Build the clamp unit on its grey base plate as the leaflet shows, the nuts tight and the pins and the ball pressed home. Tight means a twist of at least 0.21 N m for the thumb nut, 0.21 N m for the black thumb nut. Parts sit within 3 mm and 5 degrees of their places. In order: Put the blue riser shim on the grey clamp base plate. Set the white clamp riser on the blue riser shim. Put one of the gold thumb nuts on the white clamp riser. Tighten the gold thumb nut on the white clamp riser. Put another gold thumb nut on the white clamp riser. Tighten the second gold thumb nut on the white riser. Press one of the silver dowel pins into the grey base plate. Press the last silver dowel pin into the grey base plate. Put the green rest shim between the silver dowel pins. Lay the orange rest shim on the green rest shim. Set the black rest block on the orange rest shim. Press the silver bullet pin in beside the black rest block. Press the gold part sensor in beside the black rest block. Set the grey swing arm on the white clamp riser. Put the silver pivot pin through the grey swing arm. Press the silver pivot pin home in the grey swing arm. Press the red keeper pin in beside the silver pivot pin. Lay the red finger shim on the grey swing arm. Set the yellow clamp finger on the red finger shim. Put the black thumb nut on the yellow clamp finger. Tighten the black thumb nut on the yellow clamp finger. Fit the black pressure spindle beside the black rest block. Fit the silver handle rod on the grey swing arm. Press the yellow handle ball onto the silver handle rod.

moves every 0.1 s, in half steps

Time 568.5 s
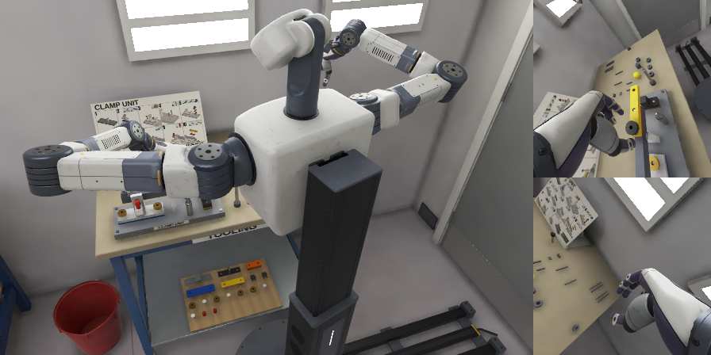C539 R552657584500600501432500573036t515521624i524572625m506572625r490540566l478539559e639630528 L425707509499600504426502433039t515489625i516415627m506455589r490460566l479461560e389633418

Lt500526498i507479499m500449544
Lt500518497i506483497m501448526
Li505491498m502463507
Lt500504499m501482500
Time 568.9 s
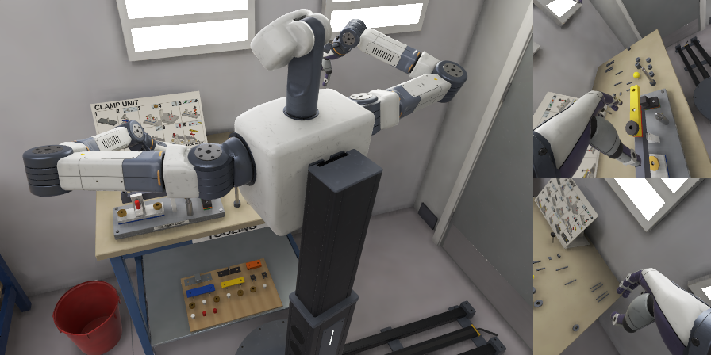C539 R552657584500600501432500573036t515521624i524572625m506572625r490540566l478539559e639630528 L425707509499600504426502433096t515511623i523395625m506398626r490460566l479461560e389633418

hold
hold
L500488502t500488502i500509501m500507500
L501480510i500514501m500512500
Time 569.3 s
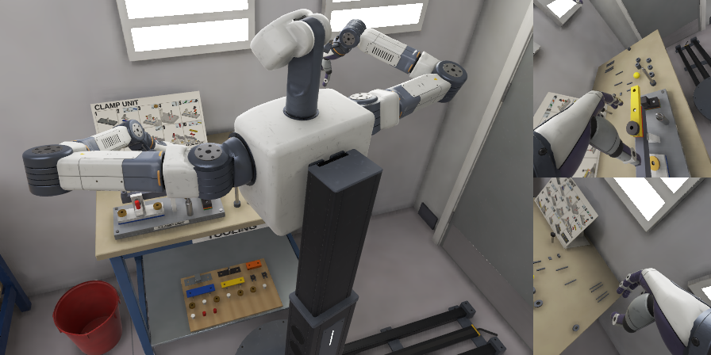C539 R552657584500600501432500573036t515521624i524572625m506572625r490540566l478539559e639630528 L425705510499600504426502433092t515506624i523401626m506398625r490460566l479461560e389633418

L507486541500494500500t500486501i500513500m500512500
L514504574498486500500t500490500i500511500m500512500
L517518599498482500500t500491500i500511500m500512500e509498598
L518524607498482498500t500490500i500512500m500512500e516496604
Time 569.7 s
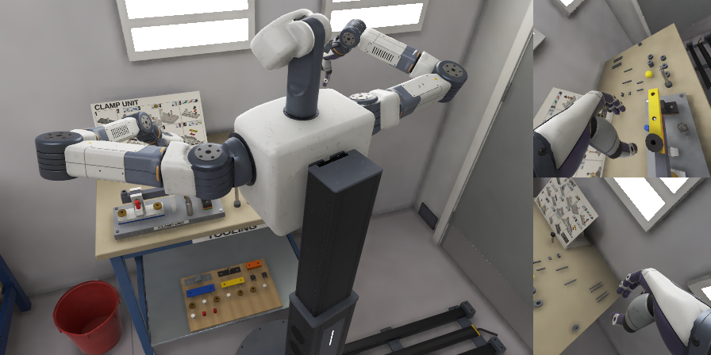C539 R552657584501600501432500573036t515521624i524572625m506572625r490540566l478539559e639630528 L428706525499600503432502427062t515493625i523417626m506414625r490460566l479461560e389632431

L518526609498482500500t500490500i500511500m500512500e522504605
L518526607498480500500t500491500i500505500m500511500e528510606
L520526607498480500500t500492500i500504500m500505500e537512599
L518526605500482500500t500498500m500503500e543518599
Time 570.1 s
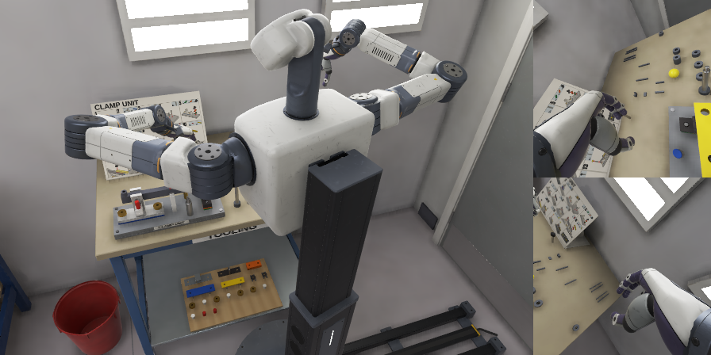C539 R552657584501600501432500573036t515521624i524572625m506572625r490540566l478539559e639630528 L431711544500600501441501419043t515483625i523425626m506425625r490460566l479461560e395634452

L518530605500482500500i500501500e548522592
L517536599500482500500t500495498i500503499m500504499l500500499e553526586
L514542586500484500500t500499500i500501500m500501500l500501500
L510546570500488500500t500499500
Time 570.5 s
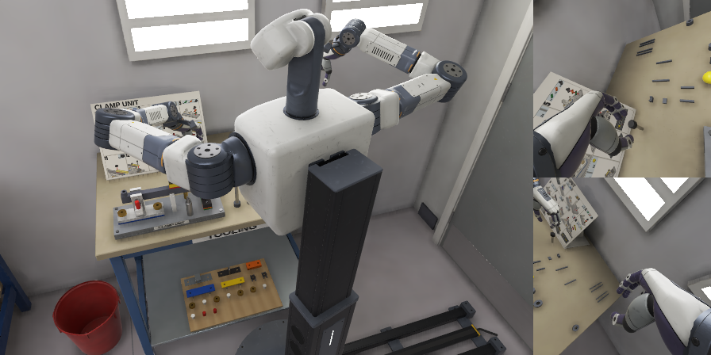C539 R552657585500600501432500573036t515521624i524572625m506572625r490540566l478539559e639630528 L435719566500600500452500412037t515480624i523427625m506428625r490460566l479461559e405639470

L507550545500492502500
L503546525m500499500
L499536510502498500500l500499500
L498526502502498500500
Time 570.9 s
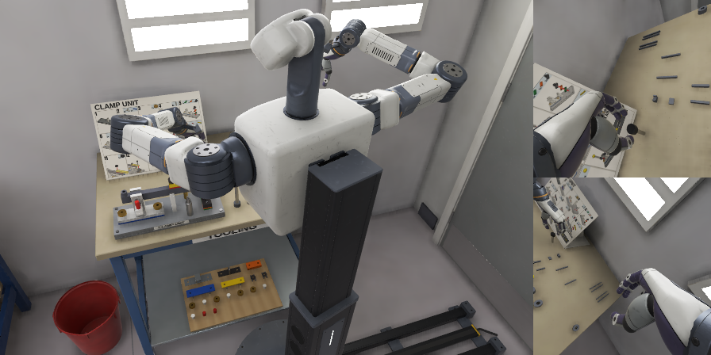C539 R552657584500600501432500573036t515521624i524572625m506572625r490540566l478539559e639630528 L436728570500600500454500411038t515480625i523427625m506427625r490460566l479461560e412647476

L498512500
hold
hold
hold
hold
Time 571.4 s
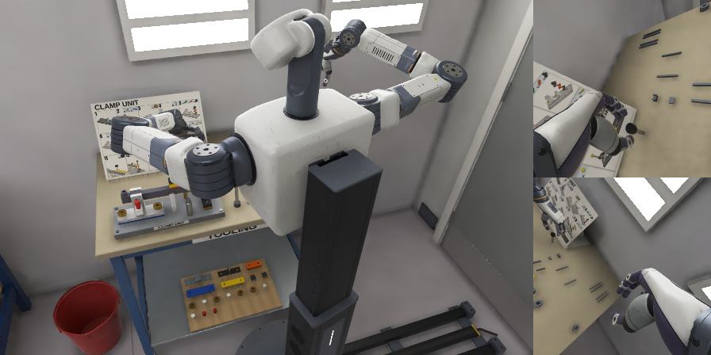C539 R552657584500600501432500573036t515521624i524572625m506572625r490540566l478539559e639630528 L436729570500600500455500411038t515480625i523427625m506427625r490460566l479461560e412648476

L498508500
L498516500498500500500
L500524498
L500526500
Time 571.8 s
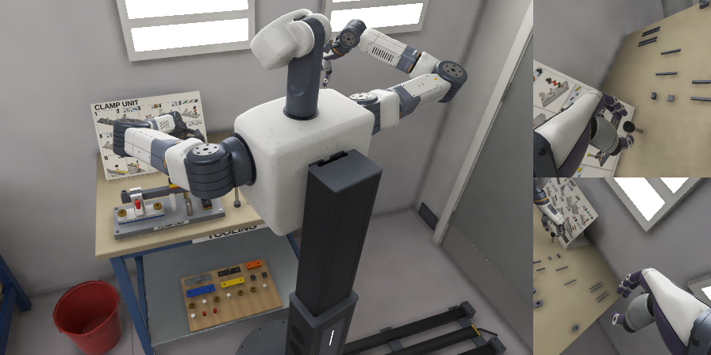C539 R552657584500600501432500573036t515521624i524572625m506572625r490540566l478539559e639630528 L435732570500600499455499411038t515480625i523427625m506427625r490460566l479461560e413650476

L500524500
L502514500
L500508500
hold
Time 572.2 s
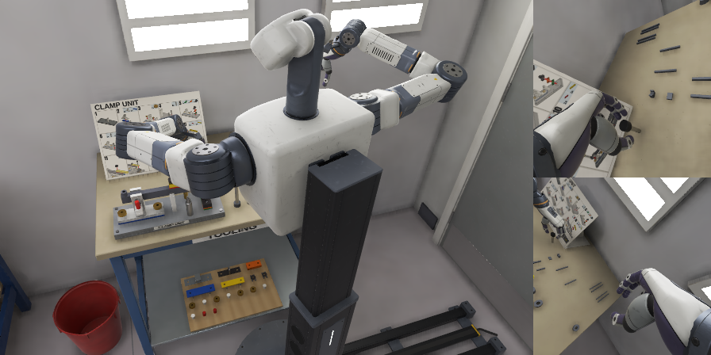C539 R552657584500600501432500573036t515521624i524572625m506572625r490540566l478539559e639630528 L436735570500600499455499411038t515480625i523427625m506427625r490460566l479461560e414652477

hold
hold
Lt500488500i500512500m500512500
hold
Lt500488500i500509500m500512500
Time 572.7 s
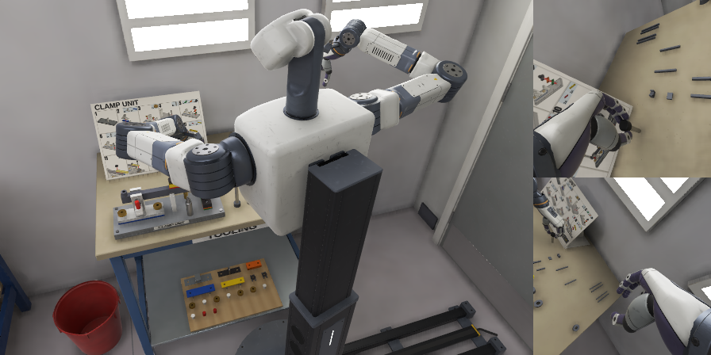C539 R552657584500600501432500573036t515521624i524572625m506572625r490540566l478539559e639630528 L436735570500600499455499411018t515470625i524437626m506437625r490460566l479461560e414653477

Lt501489497i499506498m500505498l500500499
Lt503476490i498512495m499510494r500499498l500500497
Lt504466484i497518493m499514492r500500497l501500497
L500498500t503470487i498517494m499513494
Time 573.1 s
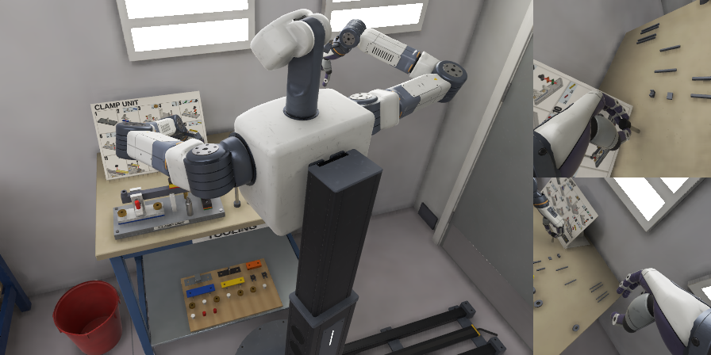C539 R552657584500600501432500573036t515521624i524572625m506572625r490540566l478539559e639630528 L435735570500600499455499411013t516466623i523438625m505439624r491460563l479461557e414653477

L500496500t503470486i498519493m500514493r500500497l501499498
L500490500t503471487i497518493m500514494r500500497l500500498
L500484500t503474489i496517494m500512495l500500498e496482502
L500478500t503476490i496516494m500510495r500500497l500500498
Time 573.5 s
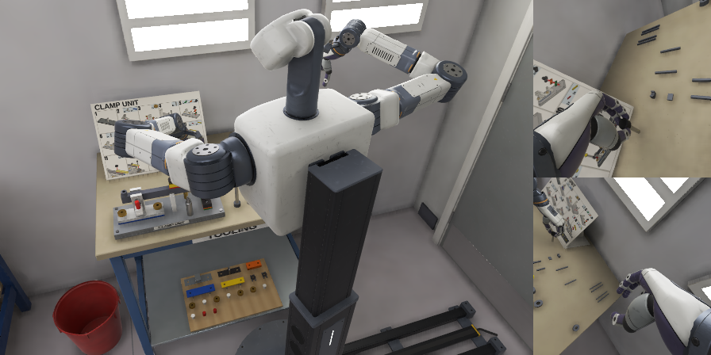C539 R552657584500600501432500573036t515521624i524572625m506572625r490540566l478539559e639630528 L435733570500600499455499411012t515466623i524438626m505440624r491460560l479460554e413651477

L500476500t502478492i498515495m500509496l500499498
L500480498t502481493i498513496m501508497r499499497l500499498
L500484500t502482493i497513495m500507497l500499498
L500490500t502483494i497512496m500506497
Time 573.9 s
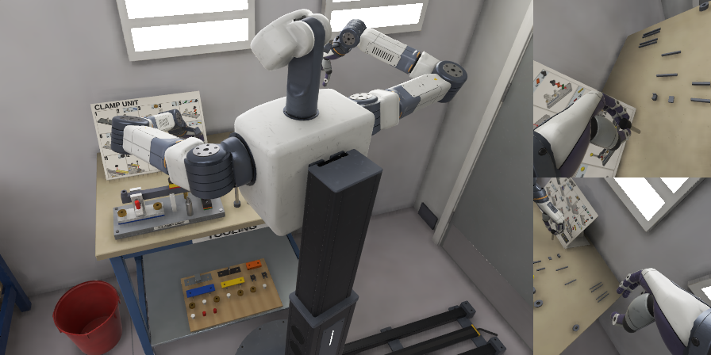C539 R552657584500600501432500573036t515521624i524572625m506572625r490540566l478539559e639630528 L435729570500600499455499411012t515466624i524438626m506440624r490459557l479459552e412648476

Lt501485495r500499499l500499499
Lt502484494
Lt502482494r500498499
Li498513495
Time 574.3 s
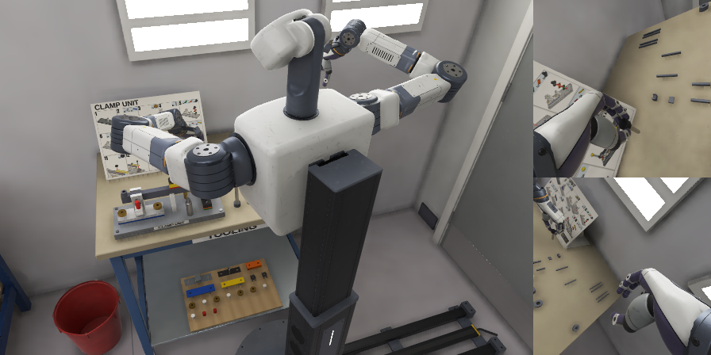C539 R552657584500600501432500573036t515521624i524572625m506572625r490540566l478539559e639630528 L436728570500600499455499411013t515467624i524438626m505440624r490458556l478458551e412647476

Lt502480493m500507497
Li497514495
L500498500i497513495
L500486498
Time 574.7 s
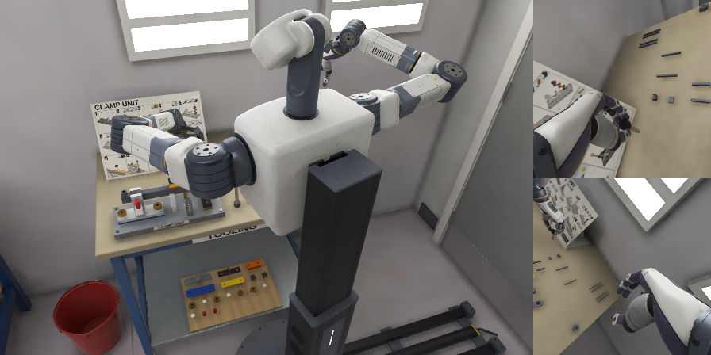C539 R552657584500600501432500573036t515521624i524572625m506572625r490540566l478539559e639630528 L436728570500600499455499411012t515467624i524439625m505440624r490457556l478458551e412647476

L503472492
L507450473502500498500t503479492
L513434453e460434463
L516428433500500498500i497514495e455418453
